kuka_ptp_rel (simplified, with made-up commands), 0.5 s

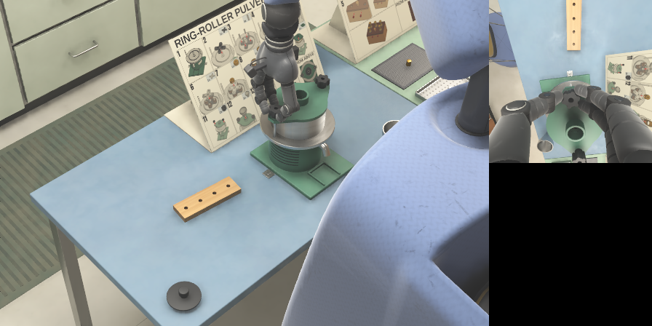R joints 99 43 -113 111 -73 0 160, 706 -241 210, 1 0 -100, 100 -5 1, 22, tips 0 -25 176, 15 16 178, -15 24 178. Torso joints 817. Base. Camera -312 582 1360, 57 -41 -71, -58 -82 1

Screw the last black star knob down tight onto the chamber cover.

PTP_REL {A1 1.26, A2 -0.48, A3 -2.15, A4 -0.01, A5 1.35, A6 0.68, A7 -33.21}
GRIP(44.3)
SET_thumb({thumb_x 0.0, thumb_y -8.4, thumb_z 0.3})
SET_index({index_x 0.0, index_y 18.8, index_z -0.6})
SET_middle({middle_x 0.0, middle_y 7.3, middle_z -0.7})
SET_torso({t1 2.0})
